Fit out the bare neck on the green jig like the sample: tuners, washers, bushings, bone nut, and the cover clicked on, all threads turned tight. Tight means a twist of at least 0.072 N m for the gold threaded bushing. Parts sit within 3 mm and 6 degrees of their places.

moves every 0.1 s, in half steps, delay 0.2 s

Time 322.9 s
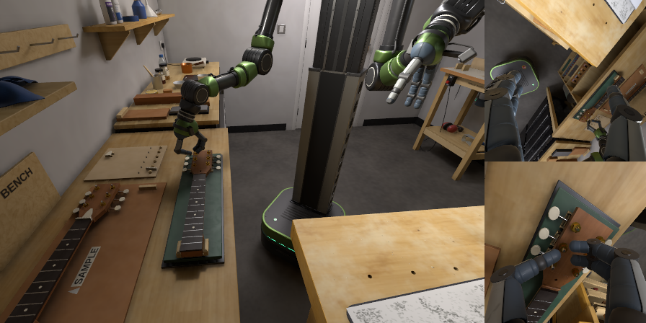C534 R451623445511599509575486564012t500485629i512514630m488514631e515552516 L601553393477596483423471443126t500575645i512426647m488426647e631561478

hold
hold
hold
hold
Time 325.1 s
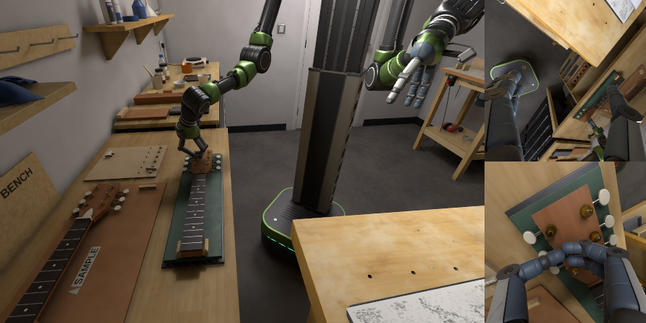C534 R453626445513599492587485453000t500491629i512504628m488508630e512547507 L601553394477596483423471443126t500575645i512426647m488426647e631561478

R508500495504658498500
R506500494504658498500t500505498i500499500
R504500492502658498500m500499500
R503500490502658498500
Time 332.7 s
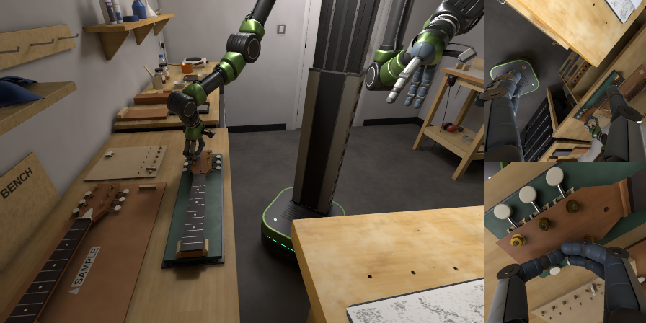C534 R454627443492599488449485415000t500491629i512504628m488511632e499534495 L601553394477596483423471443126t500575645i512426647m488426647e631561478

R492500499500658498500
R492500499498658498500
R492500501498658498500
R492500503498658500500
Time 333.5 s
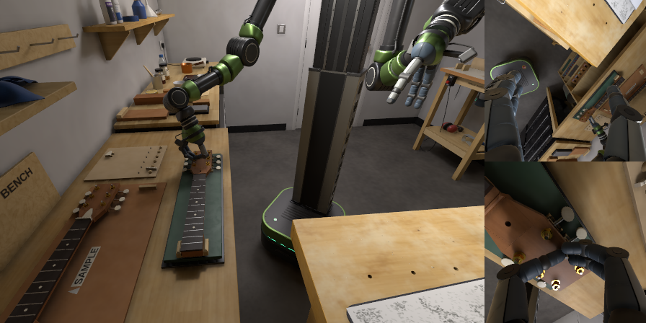C534 R451627442489599510423485562000t500491629i512504628m488511632e503544507 L601553393477596483423471443126t500575645i512426647m488426647e631561478

R497500510498642500500
R499500508498622502500
R501500508498588502500t500502499m500495497
Rt500499500m500499500
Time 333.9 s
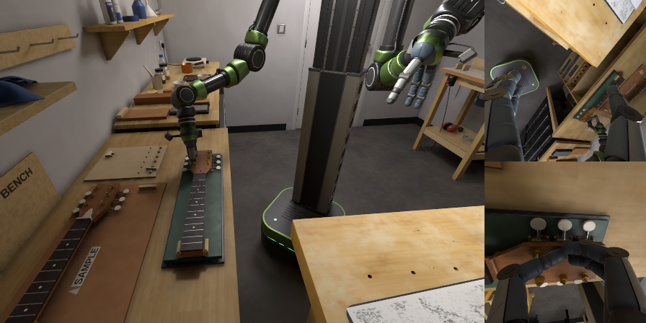C534 R451627444500599515493485599000t500491629i512504628m488511632e509549513 L601553393477596483423471443126t500575645i512426647m488426647e631561478

R502498504498506502500t500498500i500502500m500502500
R500496500500460502500t500497500i500503500m500504500
R500496498500416502500t500496500i500505500m500505500
R500496496500380500500
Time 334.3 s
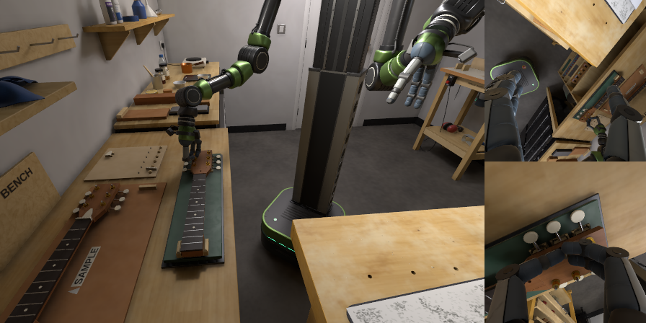C534 R451627444503599514518486597001t500490629i512505628m488512632e511550514 L601553393477596483423471443126t500575645i512426647m488426647e631561478

R502496494498358500500i500505501
R504496492498348500500t500499500m500500499
R506496492498344498500i500503501
R508496495498342498500i500502501
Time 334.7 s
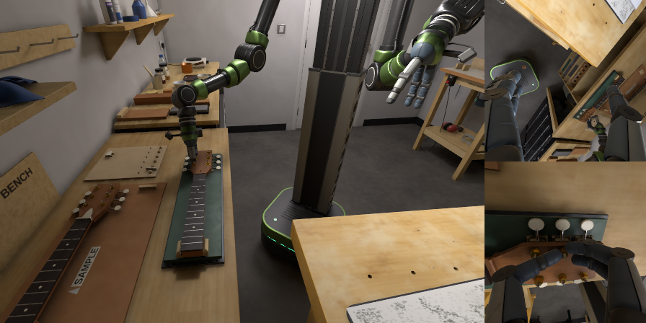C534 R451627444494599514458485589009t500486629i512510628m488516632e505546510 L601553393477596483423471443126t500575645i512426647m488426647e631561478

R508496497498342498500t500499501i500502502m500499500
R510496499498342498500m500499500
R512496499500342498500i500502501
R512496501500342498500
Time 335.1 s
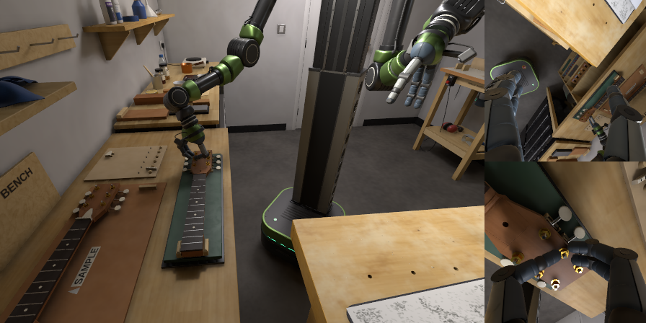C534 R451627443486599506408485537011t500486629i512512629m488515631e500541504 L601553393477596483423471443126t500575645i512426647m488426647e631561478

R512496505500342498500
R512496507500342498500
R509496509502342498500
R507498510502342500500
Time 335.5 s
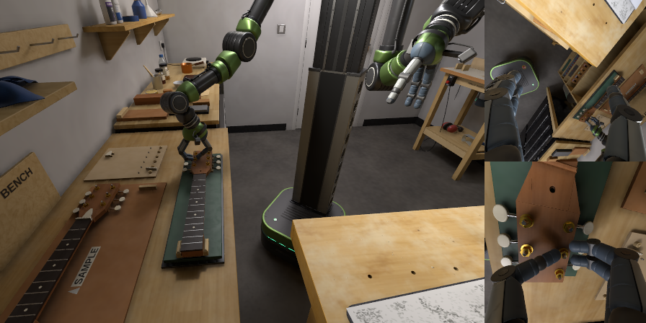C534 R452627442487599493412485454012t500485630i512514630m488514631e498535497 L601553393477596483423471443126t500575645i512426647m488426647e631561479

R505498510502342500500
R503498512500342500500
R503498512502342500500
R501498512502342502500
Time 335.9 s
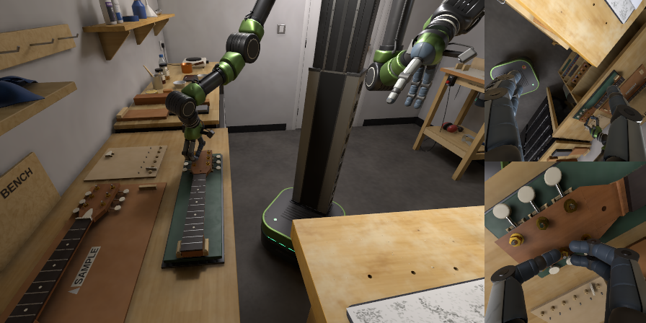C534 R453627443497599485478485404012t500485630i512514630m488514631e502537497 L601553393477596483423471443126t500575645i512426647m488426647e631561479

R497498512502342502500
R495498512500342502500
R493498510500340502500
R494498508500342502500
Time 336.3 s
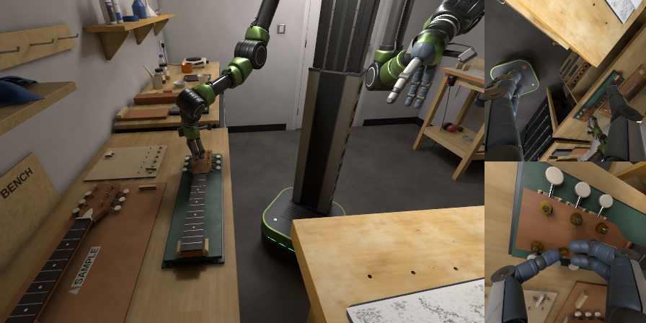C534 R454627444511599489567485428012t500485630i512514630m488514631e511546505 L601553393477596483423471443126t500575645i512426647m488426647e631561478

R492498505500344502500
R492498503498346502500
R490498501498362504500
R492502501498384504500
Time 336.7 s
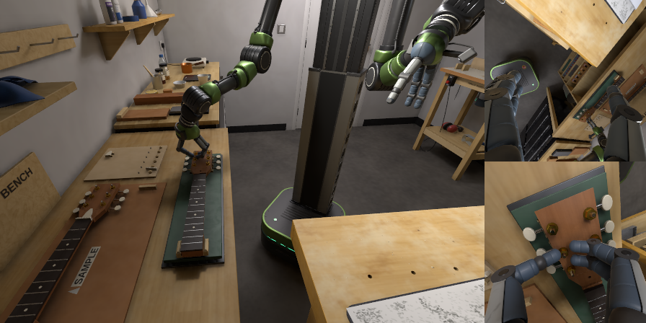C534 R453627445516599499599484494012t500485630i512514630m488514631e514550511 L601553393477596483423471443126t500575645i512426647m488426647e631561478

R492502499498420504500t500505500i500495500m500495500
R496502502498454502500
Rt500505500i500495500m500495500
Rt500505500i500495500m500499500
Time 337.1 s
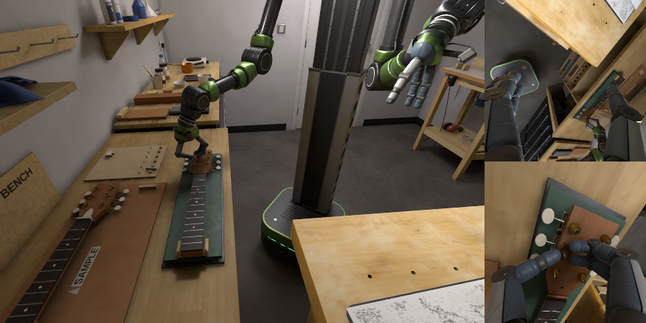C534 R452627445511599509579486560007t500488630i512512631m488512631e515552515 L601553393477596483423471443126t500575645i512426647m488426647e631561478

R502500504500516500500t500500499i500495500m500500499
R504500504500548500500t500502498i500500499m500497498
R508500506500586498500t500504497i500500499m500495497
R510498505500620500500t500506497i500499498m500494497
